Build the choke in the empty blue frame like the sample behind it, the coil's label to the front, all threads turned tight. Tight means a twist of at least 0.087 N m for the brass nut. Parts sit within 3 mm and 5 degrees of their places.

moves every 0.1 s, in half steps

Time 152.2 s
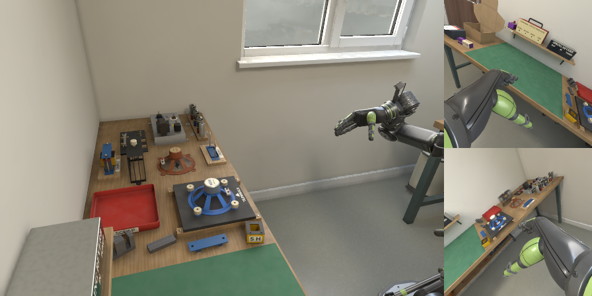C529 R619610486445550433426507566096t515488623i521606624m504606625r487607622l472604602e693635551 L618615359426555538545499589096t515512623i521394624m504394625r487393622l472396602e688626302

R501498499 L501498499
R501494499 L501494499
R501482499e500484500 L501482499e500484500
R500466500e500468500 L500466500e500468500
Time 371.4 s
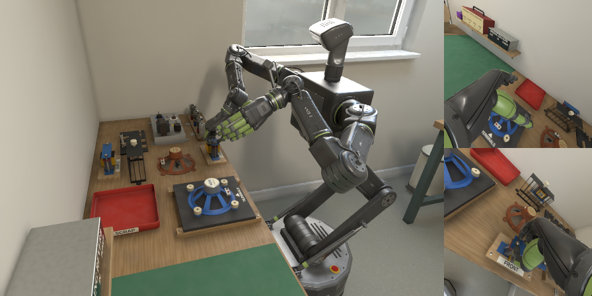C529 R497649534500600501409500458006t518531606i518562608m507544574r490540566l478539559e519574615 L508591462422555530535499594096t515512623i521394624m504394625r487393622l472396602e584603413

R500502500499404499500i499501501e527502565
R500502500499414499500e521488533
R500502500500428500500
R499502499500440500500
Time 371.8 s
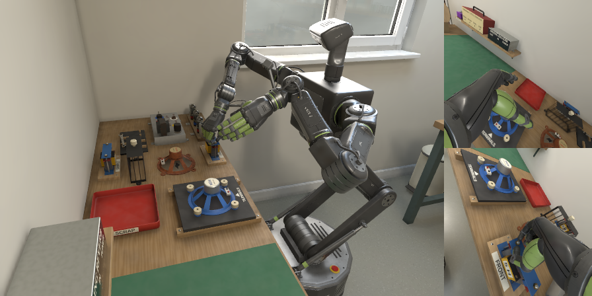C529 R496649534499600500449500414006t518531606i518562607m507544574r490540566l478539559e524572624 L508591462422555530535499594096t515512623i521394624m504394625r487393622l472396602e584603413

R500500497499444499500i499502502e495538514
R500500497499442499500e490570520
R500502500500438500500e486580512
R503502500501436499500t500502500i500498501e484580499
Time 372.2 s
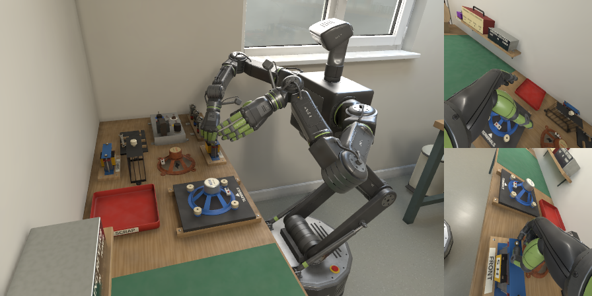C529 R496649534498600500491500400007t518531606i518563608m507544574r490540566l478539559e522584627 L508591462422555530535499594096t515512623i521394624m504394625r487393622l472396602e584603413

R504502498503424497500t500505500i501495500e476586476
R504504498503410497500i501494500
R504502498501402499500i501495500
R507502498501398499500i499500500
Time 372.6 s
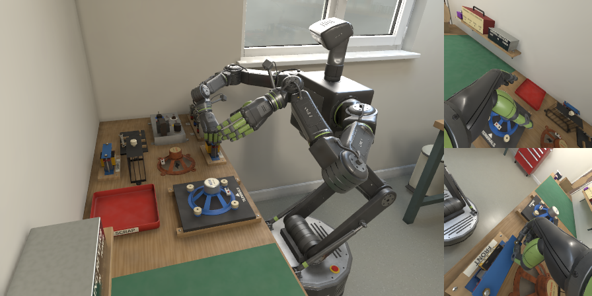C529 R496649533498600500555501416000t518536607i519558608m507544574r490540566l478539559e517597619 L508591462422555530535499594096t515512623i521394624m504394625r487393622l472396602e584602413

R508502500500412497500t500501500i500501500e472514421
R507502501500434497500t500498499i500498499
R506500503501474499500t500501498i501495498m500500499r500501499l501501499
R504500504503518497500m500500498r500501498
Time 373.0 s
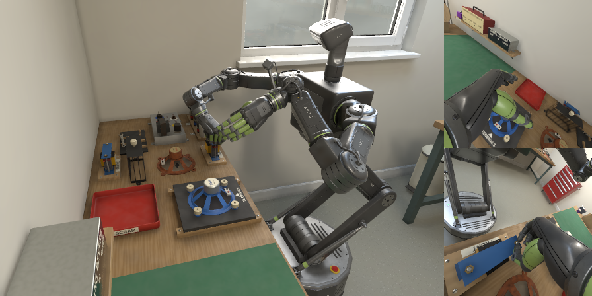C529 R496649532499600499581500442000t518535606i519557607m507544574r490540566l478539559e513599607 L508591461422555530535499594096t515512623i521394624m504394625r487393622l472396602e584603413

R502500507501558499500t501503498i501496499m500500497r500500498l500501498e514494550
R499500507503584500500t501503499i501496499m500500497r500500498l500500498
R500500508501596499500t501504499i501495499r500500498
R500502508500598500500t501505498i501494497m500500498r500501498l500500499e532474569
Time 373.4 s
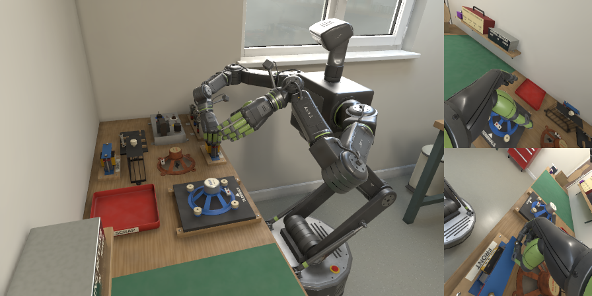C529 R496649533499600500530501405000t517536605i519557608m507544571r490541563l479540557e518597620 L508591462422555530535499594096t515512623i521394624m504394625r487393622l472396602e584603413

R502502507500592500500i501493497l500500499
R503502506499582499500t501506497r500500498
R503502506499576499500i501492496m500500499l500500499
R504502504500572500500t502507497i501491496
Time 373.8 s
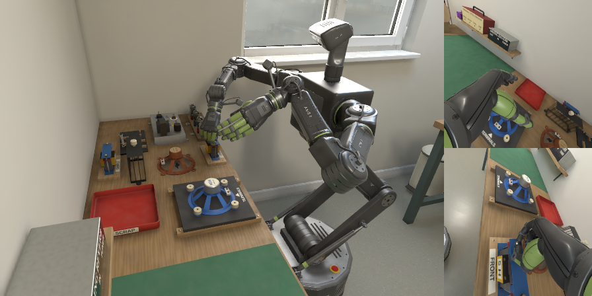C529 R496649534499600500477500403000t517536605i519557608m507544569r490541561l478540556e523590629 L508591462422555530535499594096t515512623i521394624m504394625r487393622l472396602e584603413

R506502505501570499500i501491495m500500499e503468497
R506502505501572499500t501508496i501490495m500500499r500501499l501501499
R507502504501578499500
R507502504501584499500t501509495i502489494m500500499
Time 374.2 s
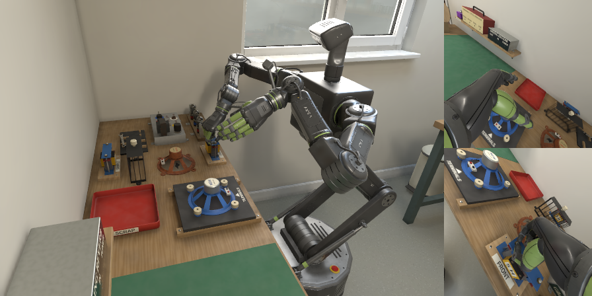C529 R496649534500600500425500434000t517536606i518557608m507544568r490542560l479541555e522586627 L508591462422555530535499594096t515512623i521394624m504394625r487393622l472396602e584603413

R506502503501592499500
R506502503500598500500t502510494i502488492m500500499r499500499l500500499e468488419
R507502501501600501500
R507502498503600500500t502510495i501489493m500500499
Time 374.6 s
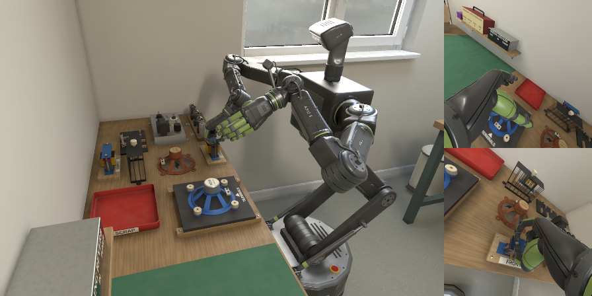C529 R497649535500600499400500499000t517536605i527555607m507544567r490541559l479541554e516584613 L508591462422555530535499594096t515512623i521394624m504394625r487393622l472396602e584603413

R506500497503584500500t501504498i495495497
R504500498501564501500t501499500i493502501m500500501r501500501l500500501
R503500500501538501500t501497501i495504501m500500501
R504500501t501495501i498506500
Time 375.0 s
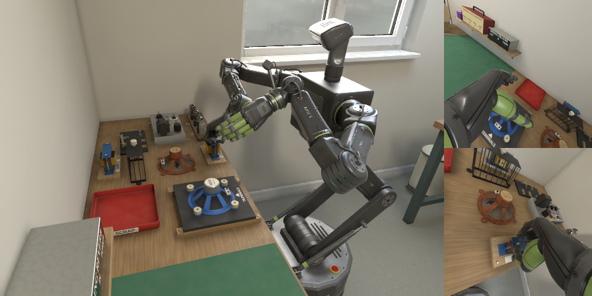C529 R497649534499600500407499537001t517534606i520557608m507544568r491541560l478541555e513586600 L508591461422555530535499594096t515512623i521394624m504394625r487393622l472396602e584603413

Rt500496501i499505500
Rt500499500i499504501
R501498501500500500500
R500500503500484500500i499502501e504492514
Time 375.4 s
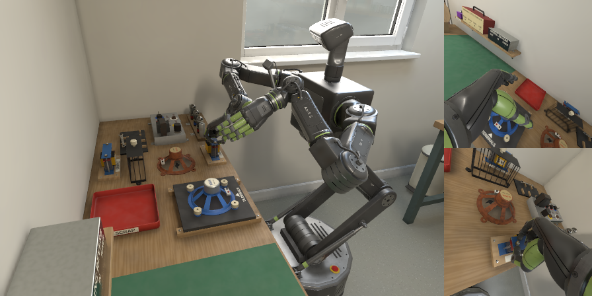C529 R497649534499600500407499537005t517532606i519561607m507544568r491541560l478541555e513586599 L508591462422555530535499594096t515512623i521394624m504394625r487393622l472396602e584603413

R500500503500462500500i499502501
R500500503499436499500
R499500501499414499500e521500584
R497500503499402499500i500501502
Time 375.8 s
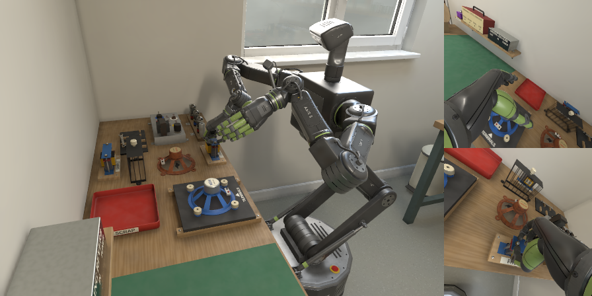C529 R497649534500600500401500484006t517532606i518562607m507544568r491541560l478541555e516585611 L508591462422555530535499594096t515512623i521394624m504394625r487393622l472396602e584603413

R499500501500400500500
R500502500500406500500e530506571
R501502499499414499500e527492551
R501502499499420499500
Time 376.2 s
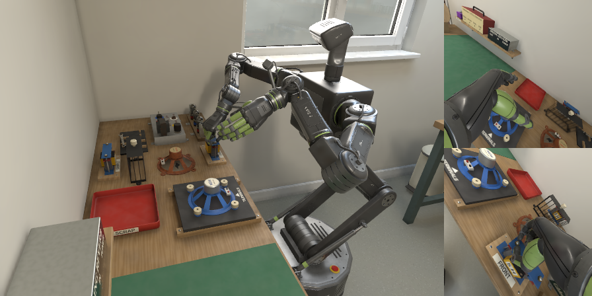C529 R496649534500600501428500431005t517532606i519562608m507544568r491541560l478541555e522585626 L508591462422555530535499594096t515512623i521394624m504394625r487393622l472396602e584603413

R501502499499426499500
R501502499499432499500
R501502499500434500500
R501502499500432500500e491536495
